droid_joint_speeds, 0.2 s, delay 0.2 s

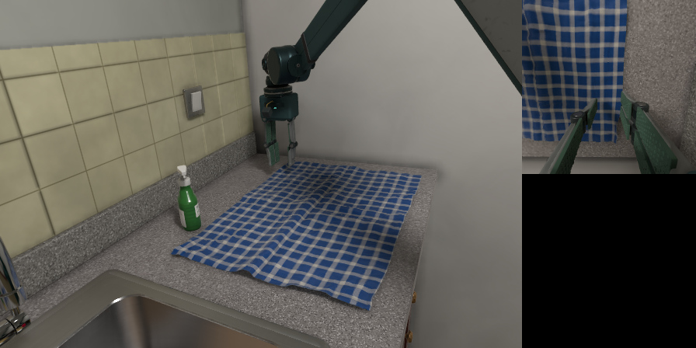R joints 15 45 119 0 91 49, 994 -253 67, -1 0 -100, 90 44 -1, 51. Torso joints 179. Camera 89 418 454, 78 -50 -36, -56 -82 -8

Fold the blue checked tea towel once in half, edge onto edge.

[0.09, 0.28, -0.29, 0.00, 0.00, -0.09, 0.65, 0.000]
